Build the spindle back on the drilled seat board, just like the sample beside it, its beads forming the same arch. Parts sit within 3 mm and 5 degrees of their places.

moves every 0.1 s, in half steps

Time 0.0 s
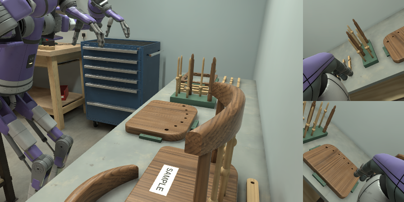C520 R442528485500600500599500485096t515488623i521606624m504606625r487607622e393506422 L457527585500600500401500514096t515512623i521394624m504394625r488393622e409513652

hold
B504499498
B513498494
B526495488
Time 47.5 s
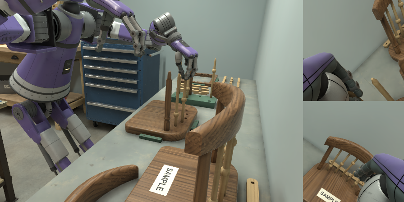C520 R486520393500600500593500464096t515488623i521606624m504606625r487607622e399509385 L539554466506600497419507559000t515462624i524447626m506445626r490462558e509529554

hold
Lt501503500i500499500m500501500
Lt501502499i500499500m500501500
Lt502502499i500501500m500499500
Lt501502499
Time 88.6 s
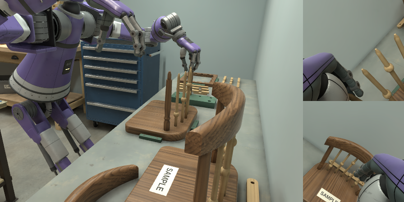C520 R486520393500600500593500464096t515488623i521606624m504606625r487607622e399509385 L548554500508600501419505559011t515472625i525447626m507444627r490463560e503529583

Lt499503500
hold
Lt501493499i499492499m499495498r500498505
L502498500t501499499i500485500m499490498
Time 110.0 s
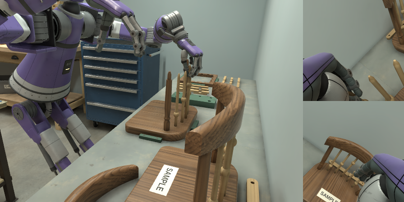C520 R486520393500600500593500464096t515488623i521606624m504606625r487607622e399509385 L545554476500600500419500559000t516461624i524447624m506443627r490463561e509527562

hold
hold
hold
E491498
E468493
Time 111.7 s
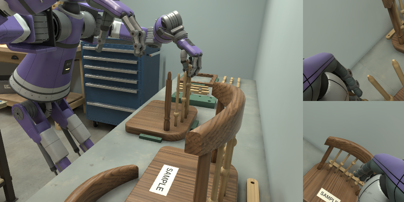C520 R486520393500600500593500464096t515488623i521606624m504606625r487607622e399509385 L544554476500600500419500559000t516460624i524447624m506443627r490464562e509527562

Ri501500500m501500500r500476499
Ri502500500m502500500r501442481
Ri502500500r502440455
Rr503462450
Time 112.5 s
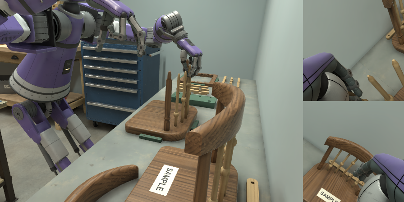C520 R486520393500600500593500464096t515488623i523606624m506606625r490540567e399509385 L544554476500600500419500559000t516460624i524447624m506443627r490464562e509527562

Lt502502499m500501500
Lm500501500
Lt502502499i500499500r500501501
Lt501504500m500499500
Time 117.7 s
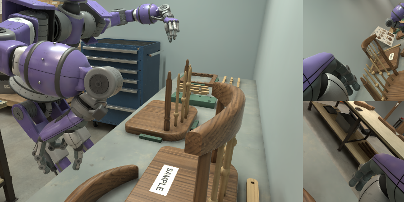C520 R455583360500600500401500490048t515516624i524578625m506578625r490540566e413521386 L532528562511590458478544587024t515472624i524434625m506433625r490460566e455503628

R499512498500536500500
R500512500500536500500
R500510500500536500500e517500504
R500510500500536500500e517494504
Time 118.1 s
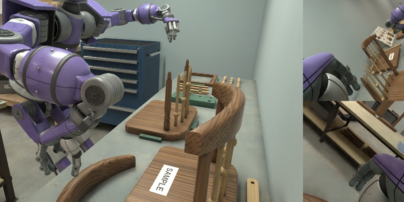C520 R455586360499600500402499521048t515516624i524578625m506578625r490540566e417522387 L532528562511590458478544587024t515472624i524434625m506433625r490460566e455503628

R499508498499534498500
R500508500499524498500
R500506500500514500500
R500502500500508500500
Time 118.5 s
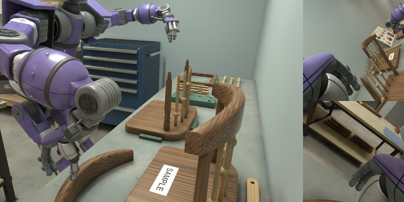C520 R455587360500600500408500539048t515516624i524578625m506578625r490540566e419522388 L532528562511590458478544587024t515472624i524434625m506433625r490460566e455503628

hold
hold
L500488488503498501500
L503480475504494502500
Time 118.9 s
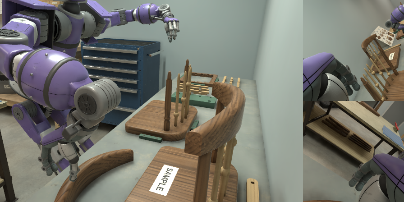C520 R455587360500600499409500540048t515516624i524578625m506578625r490540566e419522388 L532527562511590458477543587024t515472624i524434625m506433625r490460566e456503628

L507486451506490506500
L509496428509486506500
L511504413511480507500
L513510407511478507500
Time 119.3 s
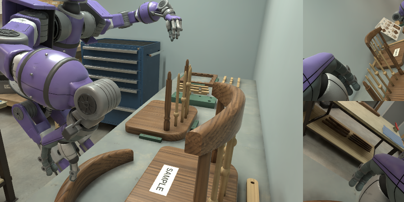C520 R455587360500600499409500540048t515516624i524578625m506578625r490540566e419522388 L534526548510593466466536587024t515472624i524434625m506433625r490460566e464509625

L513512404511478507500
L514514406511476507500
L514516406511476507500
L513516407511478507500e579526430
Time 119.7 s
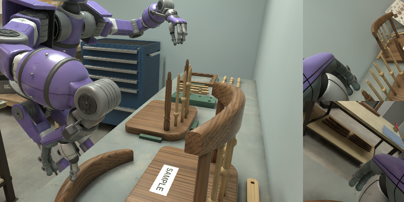C520 R455587360500600499408500540048t515516624i524578625m506578625r490540566e419522388 L536528530510596474452527583024t515472624i524434625m506433625r490460566e482521614

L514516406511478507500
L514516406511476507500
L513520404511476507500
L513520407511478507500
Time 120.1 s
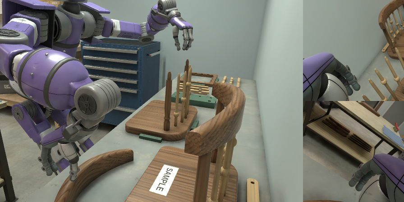C520 R455587360500600499408500540048t515516624i524578625m506578625r490540566e419522388 L540533507507599486435515575024t515472624i524434625m506433625r490460566e498524594

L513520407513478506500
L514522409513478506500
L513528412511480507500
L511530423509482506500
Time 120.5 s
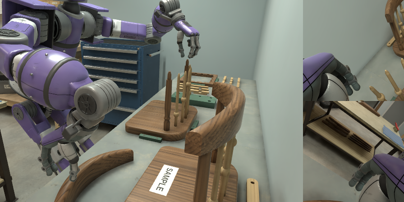C520 R455587360500600499408500540048t515516624i524578625m506578625r490540566e419522388 L542537490503600495425506566024t515472624i524434625m506433625r490460566e508523571

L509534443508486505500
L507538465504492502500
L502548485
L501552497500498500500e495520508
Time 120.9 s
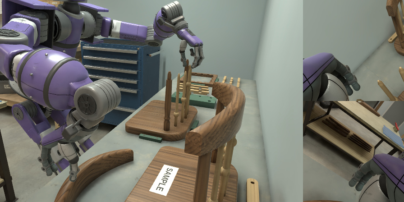C520 R455587360500600499408500540048t515516624i524578625m506578625r490540566e419522388 L544546479500600500419500559024t515472624i524434625m506433625r490460566e509526562

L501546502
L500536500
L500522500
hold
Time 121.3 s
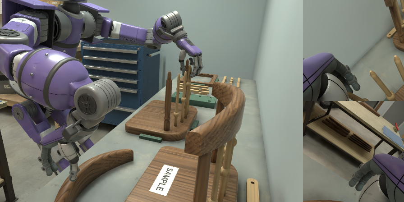C520 R455587360500600499408500540048t515516624i524578625m506578625r490540566e419522388 L544554479500600500419500558024t515472624i524434625m506433625r490460566e508529563

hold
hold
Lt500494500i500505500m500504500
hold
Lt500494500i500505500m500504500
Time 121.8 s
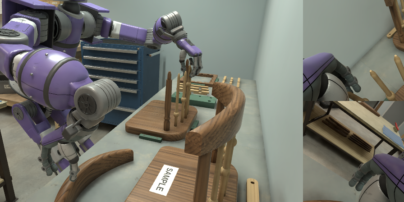C520 R455587360500600499408500540048t515516624i524578625m506578625r490540566e419522388 L544554479500600500419500558017t515469625i524437625m506436625r490460566e508529563

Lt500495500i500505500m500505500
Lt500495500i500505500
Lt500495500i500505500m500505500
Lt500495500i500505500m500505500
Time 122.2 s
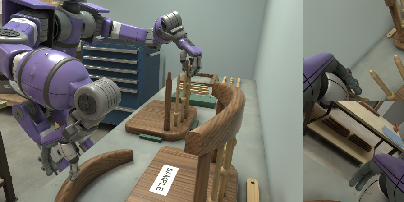C520 R455587360500600499408500540048t515516624i524578625m506578625r490540566e419522388 L544554479500600500419500558005t515462625i524444626m506442625r490460566e508529563

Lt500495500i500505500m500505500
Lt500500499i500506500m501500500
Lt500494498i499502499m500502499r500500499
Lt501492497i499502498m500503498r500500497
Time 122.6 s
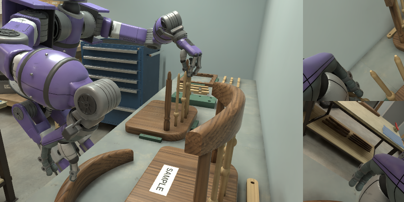C520 R455587360500600499409500540048t515516624i524578625m506578625r490540566e419522388 L544554479500600500419500558001t515461625i524447626m506443626r490460565e508529563

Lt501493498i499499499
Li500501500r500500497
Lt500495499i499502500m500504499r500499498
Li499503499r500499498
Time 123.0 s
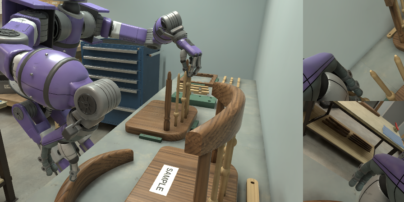C520 R455587360500600499409500540048t515516624i524578625m506578625r490540566e419522388 L544554479500600500419500558000t516460625i524446626m506444626r490459562e508529563

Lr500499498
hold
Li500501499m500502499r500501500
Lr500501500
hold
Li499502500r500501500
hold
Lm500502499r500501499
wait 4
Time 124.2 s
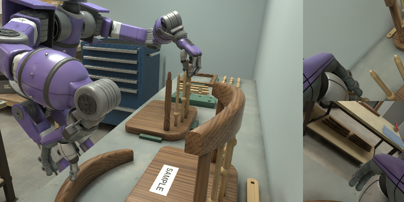C520 R455587360500600499409500540048t515516624i524578625m506578625r490540566e419522388 L544554479500600500419500558001t516460625i524446626m506443626r490461560e508529563

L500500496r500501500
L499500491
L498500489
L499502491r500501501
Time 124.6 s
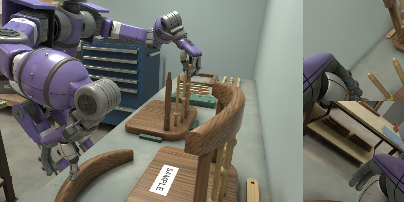C520 R455587360500600499409500540048t515516624i524578625m506578625r490540566e419522388 L544554477500600500419500558001t516460625i524446626m506443626r490462560e508529562

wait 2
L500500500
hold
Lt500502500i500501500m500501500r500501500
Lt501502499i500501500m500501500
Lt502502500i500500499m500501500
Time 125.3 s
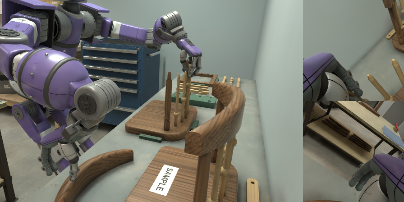C520 R455587360500600499409500540048t515516624i524578625m506578625r490540566e419522388 L544554477500600500419500558002t516462624i524446626m506443626r490463561e509529561

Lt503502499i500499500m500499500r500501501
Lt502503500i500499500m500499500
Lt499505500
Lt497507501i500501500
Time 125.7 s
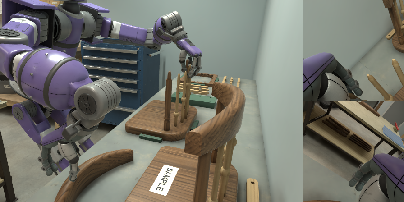C520 R455587360500600499409500540048t515516624i524578625m506578625r490540566e419522388 L544554477500600500419500559007t517466624i524445626m506442626r490464562e508529561

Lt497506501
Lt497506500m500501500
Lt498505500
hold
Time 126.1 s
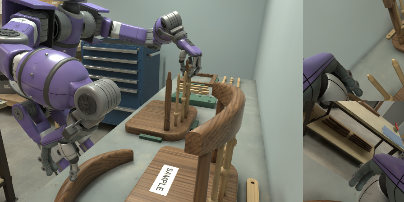C520 R455587360500600499409500540048t515516624i524578625m506578625r490540566e419522388 L544554477500600500419500558014t514473625i524446626m506443626r490464562e508529561

hold
R506502520 L502500499t501494499i500493499m500495499r500496504
R512504542 L503494498t501499499i500487500m500491499
R521508567500498500500e493492497 L503470498t501500500i500489500
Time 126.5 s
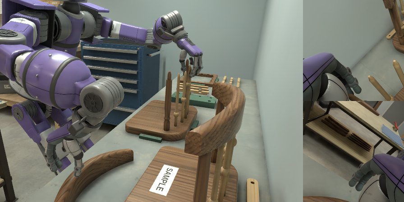C520 R457588366500600499408501540048t515516624i524578625m506578625r490540566e417522387 L544553476500600500419500558019t515471624i524437625m506437625r490461565e509529561

R526516583502496499500 L502446499m500495500
R519538561 L500430500i500498500r500499501
R507562526 L498428501500502500500
R503566508 L499442510499504498500
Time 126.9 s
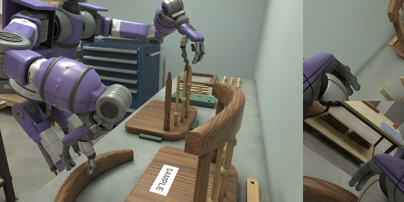C520 R460596377500600500408501539048t515516624i524578625m506578625r490540566e419524388 L544540477500600500419500559024t515473625i524434626m506434625r490460566e510522559

R501550502 L498460527496506498500
R501526502 L498470558492512495500
R498508501 L498476579490518495500e485502592
L497480596489524493500
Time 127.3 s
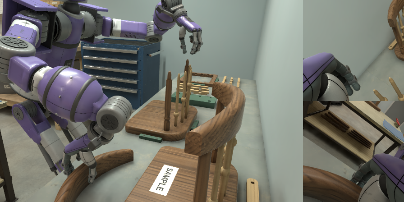C520 R460603377500600500408500539048t515516624i524578625m506578625r490540566e421527389 L544532487503600495425506566025t515473625i524434626m506434625r490460566e508521571

L495482602487524491500
L495486605486524492500
L495488609486526492500
L496488606486526492500
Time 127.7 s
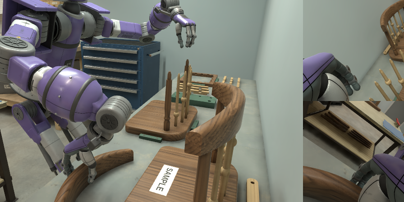C520 R460603377501600500408501539048t515516624i524578625m506578625r490540566e420527389 L543529513509598482441520579025t515473625i524434626m506434625r490460566e497523596

L497488605486524492500
L499488607487524491500
L497490605487526491500
L496490606486526492500
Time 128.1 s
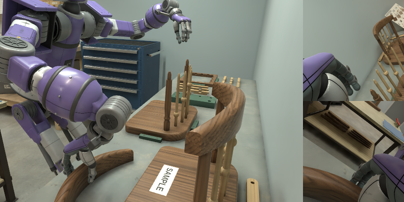C520 R460603377501600500408500539048t515516624i524578625m506578625r490540566e420527389 L542526535511595470459532585025t515473625i524434626m506434625r490460566e482521614

L497492605486526492500
L498496598487524491500
L497502586489522493500
L497512563492516495500
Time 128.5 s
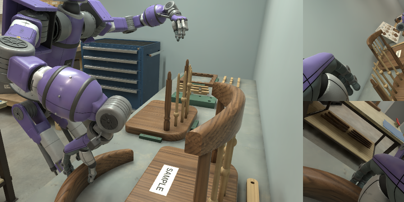C520 R460603377501600500408501539048t515516624i524578625m506578625r490540566e420527389 L541525555511591459475542587025t515473625i524434626m506434625r490460566e469514623

L499520540495510496500
L499514517
hold
hold
hold
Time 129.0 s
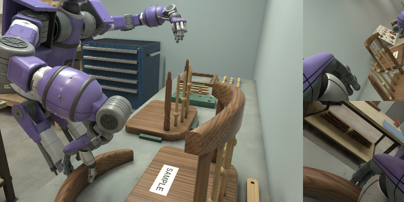C520 R460603377501600500408500539048t515516624i524578625m506578625r490540566e420527389 L541528559511590458478544587025t515473625i524434626m506434625r490460566e466511624

hold
L500490486501498502500
L500480469504494502500
L503484444508488505500e526518489
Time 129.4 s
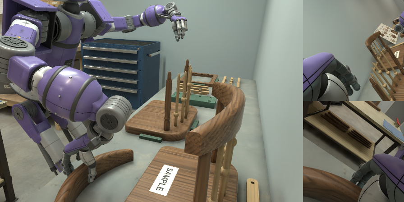C520 R460603377500600500408500539048t515516624i524578625m506578625r490540566e420527389 L541525554511591460475541587025t515473625i524434626m506434625r490460566e468513623

L503496422511482507500e536528478
L503506404513478509500e552538465
L505516398513474509500e558534457
L504518394513474509500e568528443
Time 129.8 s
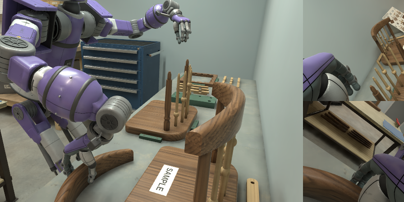C520 R460603377500600500408500539048t515516624i524578625m506578625r490540566e420527389 L542527536510595470460532586025t515473625i524434626m506434625r490460566e479520616

L505516395513474509500e570522435
L505518395513474509500
L504518394514474508500
L504520394514474508500
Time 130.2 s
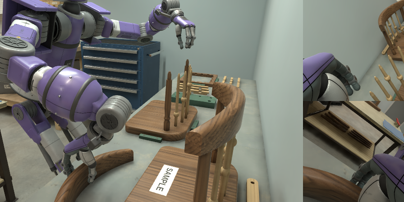C520 R460603377501600500408501539048t515516624i524578625m506578625r490540566e420527389 L543531511508598483440518578025t515473625i524434626m506434625r490460566e495524600

L504522394514474508500
L505522395513474509500
L505524395513476509500
L507528401513478509500
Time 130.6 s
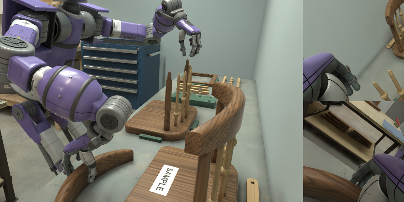C520 R460603377501600500408501539048t515516624i524578625m506578625r490540566e420527389 L544536488503600494426506567025t515473625i524434626m506434625r490460566e507524576

L504532412511478507500
L503538437509484504500
L503542463506490501500e503506463
L502550485
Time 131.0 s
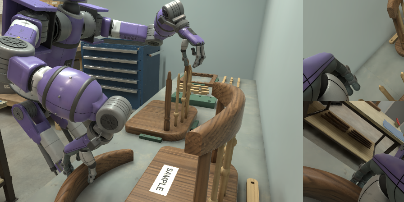C520 R460603377501600500408501539048t515516624i524578625m506578625r490540566e420527389 L545545476500600500419500559025t515473625i524434626m506434625r490460566e510524559

L501552497
L500548500
L500536500
L500520500
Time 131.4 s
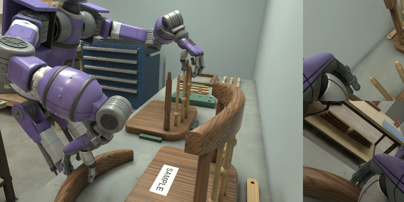C520 R460603377501600500408500539048t515516624i524578625m506578625r490540566e420527389 L545554476500600500419500559025t515473625i524434626m506434625r490460566e509529560

hold
hold
L498500501t500495500i500504500m500502500
Lt500493500i500506500m500505500
Li500506500
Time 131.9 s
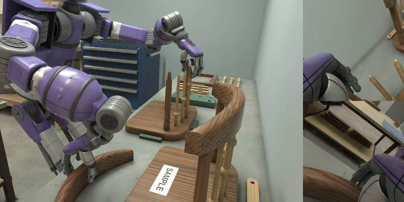C520 R460603377501600500408500539048t515516624i524578625m506578625r490540566e420527389 L545554476500600500419500559016t515468625i524438626m506437625r490460566e508530561

Lt500494499i500506499m500505500
Lt500495500i500506500m500505500
Lt500495500i500505500m500505500
Lt500496500i500505500m500505500
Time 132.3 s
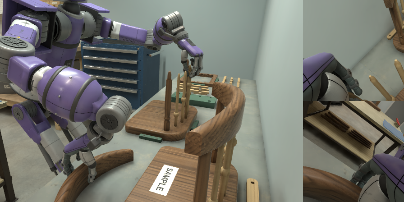C520 R460603377501600500408500539048t515516624i524578625m506578625r490540566e420527389 L545554476500600500419500559005t515463625i524445626m506442625r490460566e508530561

Lt500499500i500506500m500501500
Lt500496498i499502499m500502499r500500499
Lt500494498r500500497
Lt500492498i499502499m500504499
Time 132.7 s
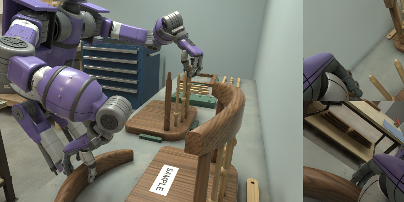C520 R460603377501600500408500539048t515516624i524578625m506578625r490540566e420527389 L545554476500600500419500559002t515462624i523448625m507443625r490460565e508530561

Lt500495499i500502500r500500497
Lr500500497
Lm499505498
Lr500499498
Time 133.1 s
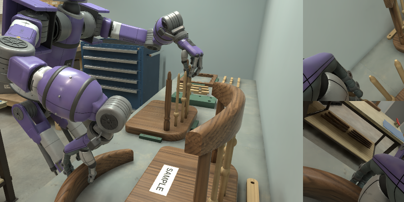C520 R460603377501600500408501539048t515516624i524578625m506578625r490540566e420527389 L545554476500600500419500559001t516461625i524448625m506443626r490460561e508530561

Li500501499r500501500
Lm500503499r500501500
Lm500502499
Lt499496499r500501500
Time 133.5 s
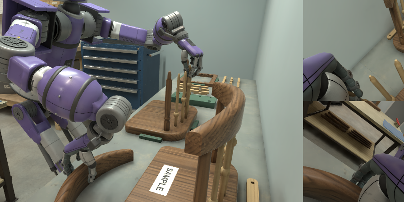C520 R460603377501600500408500539048t515516624i524578625m506578625r490540566e420527389 L545554476500600500419500559000t516461624i524448625m506443626r490460561e508530561

hold
Lr500501499
hold
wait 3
L497500499r500501500
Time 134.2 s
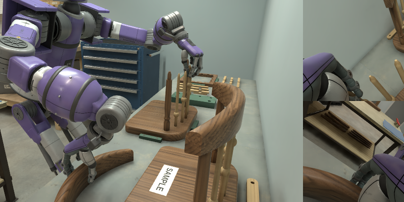C520 R460603377501600500408500539048t515516624i524578625m506578625r490540566e420527389 L545554476500600500419500559000t515461625i524448625m506443626r490461560e508530561

hold
L496502500
L496502500r500501501
hold
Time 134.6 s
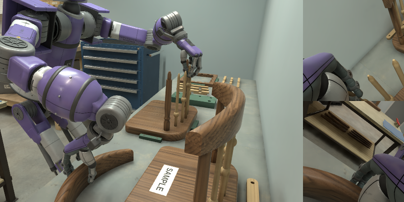C520 R460603377501600500408501539048t515516624i524578625m506578625r490540566e420527389 L544554476500600500419500559000t515461625i524448625m506443626r490463561e508530561

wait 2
Lt501503500m500500501r500501501
Lt502502499m500500501
Lt503502499i500499500m500501500
Lt502503500i500499500m500501499
